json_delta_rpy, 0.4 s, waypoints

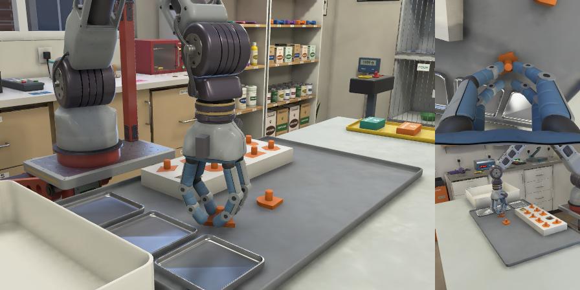R 849 -116 32, 0 0 -100, 95 31 0, 11, tips 19 -12 147, 18 15 147, -18 14 146, -18 -12 147. Base. Camera 1270 -583 318, -64 72 -27, 74 67 1

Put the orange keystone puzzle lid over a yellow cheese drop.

{"arm": {"position": {"x": -1.4, "y": 0.1, "z": 18.0}, "rotation": {"roll": 0.0, "pitch": -0.2, "yaw": -0.2}, "grip": 0.00, "thumb": {"thumb_x": 0.0, "thumb_y": 8.5, "thumb_z": -3.9}, "index": {"index_x": 0.0, "index_y": -11.7, "index_z": -4.9}, "middle": {"middle_x": 0.0, "middle_y": -10.1, "middle_z": -3.4}, "ring": {"ring_x": 0.0, "ring_y": 11.0, "ring_z": -4.0}}, "base": {"forward": 0.0, "left": -0.2, "turn_left": 0.0}}
